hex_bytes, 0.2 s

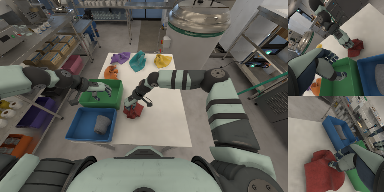R -81 553 275, 0 100 0, -96 0 -29, 3, tips 14 29 105, 17 45 105, 5 43 105, -11 41 103. L -219 441 289, -1 100 0, -87 -1 -49, 46, tips 13 -10 104, 17 -69 105, 3 -68 105, -11 -69 102. Base. Head 0 56. Camera 1413, 0 83 56, 100 0 0

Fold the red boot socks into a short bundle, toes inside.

83D8378237FF7FB7CFFFF8008008008008008008008008008008008008008008008008008006CE800800800800800800800800800800800800800800800800800
